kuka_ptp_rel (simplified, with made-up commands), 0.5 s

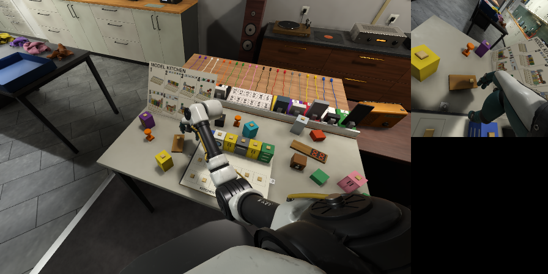R joints 27 0 86 16 -80 -26, 568 -183 82, -1 0 -100, 89 46 -1, 65, tips 15 7 124, 24 87 126, 6 87 125, -10 40 66, -21 39 59. Torso joints 443. Base. Head -24 50. Camera 62 -34 695, 58 -26 -77, -41 -91 0

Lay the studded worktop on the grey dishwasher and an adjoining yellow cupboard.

PTP_REL {A1 12.06, A2 -1.21, A3 -22.41, A4 12.17, A5 -1.80, A6 -28.94}
GRIP(65.2)
